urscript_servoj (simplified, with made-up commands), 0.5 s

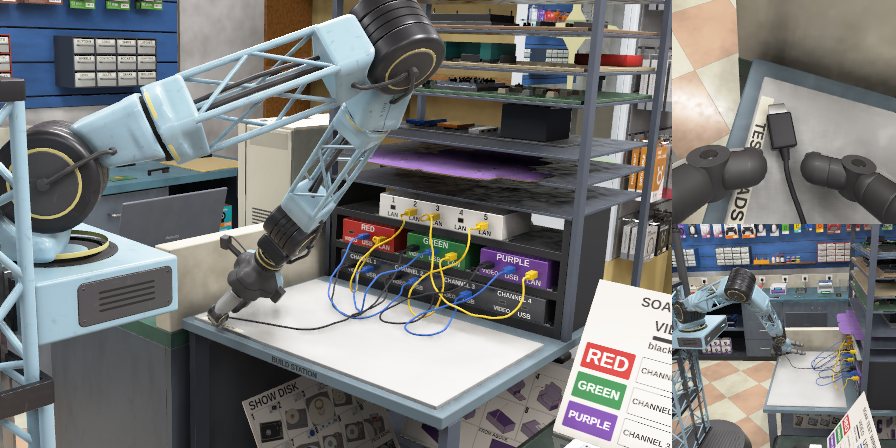R joints 36 65 48 126 -23 8 -1, 538 228 23, -3 64 -77, 96 22 15, 22, tips 0 -24 158, 30 125 157, 0 21 160, -30 124 157. Torso joints 630. Base. Camera -443 -998 579, 71 67 -23, 69 -72 3
servoj([0.6334, 1.1306, 0.8407, 2.2032, -0.3939, 0.1435, -0.0160])
rq_move(218)
set_thumb([0.000, -0.024, 0.158])
set_index([0.030, 0.125, 0.157])
set_middle([0.000, 0.021, 0.160])
set_ring([-0.030, 0.124, 0.157])
set_torso([0.630])
set_base([0.000, 0.000, 0.0000])

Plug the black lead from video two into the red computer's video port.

servoj([0.5992, 1.1346, 0.8239, 2.2025, -0.3899, 0.1144, -0.0072])
set_middle([0.000, 0.022, 0.160])
set_ring([-0.030, 0.125, 0.158])
set_base([0.000, 0.000, 0.0002])
